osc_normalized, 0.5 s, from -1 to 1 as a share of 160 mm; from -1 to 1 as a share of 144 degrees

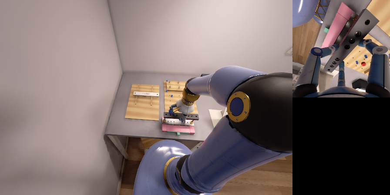R 349 -19 120, -1 0 -100, 100 3 -1, 64, tips 0 -16 146, 43 29 146, -43 27 147. Base. Head 5 52. Camera 15 157 703, 62 5 -78, 8 -100 0

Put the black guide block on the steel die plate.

[0.004, -0.003, -0.068, 0.000, 0.000, 0.000, 0.32, 0.000, 0.000, 0.000, 0.000, 0.000, 0.000, 0.000, 0.000, 0.000, 0.000, 0.000, 0.000, 0.000, 0.000]
